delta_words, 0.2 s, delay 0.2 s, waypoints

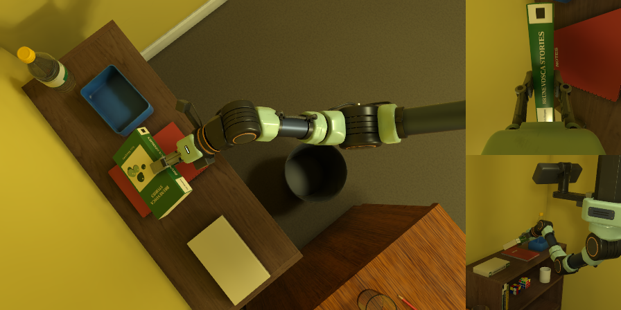R -153 944 77, -75 58 -32, 50 81 30, 33. Base. Camera 1058, 1 99 10, 100 -1 0

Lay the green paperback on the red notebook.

R left 8 down 11 away 4 tipaway 3 ccw 1 tipleft 2 close 33 B500500500
